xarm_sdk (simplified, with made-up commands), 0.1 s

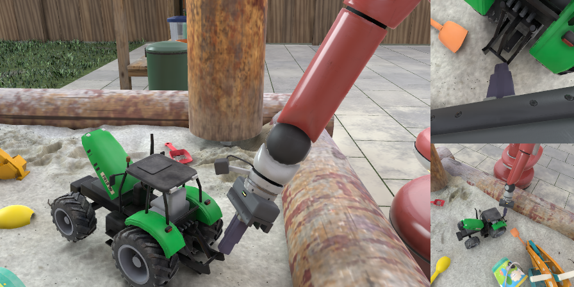R 634 217 74, 48 18 -86, 35 -94 0, 0. Camera 610 831 514, 7 -93 -36, -100 -7 0
arm.set_servo_cartesian([634.1, 217.3, 74.0, 179.9, -30.5, 20.7])
arm.set_gripper_position(0)

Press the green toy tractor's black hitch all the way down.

arm.set_servo_cartesian([633.2, 217.6, 69.0, 179.8, -30.1, 20.7])
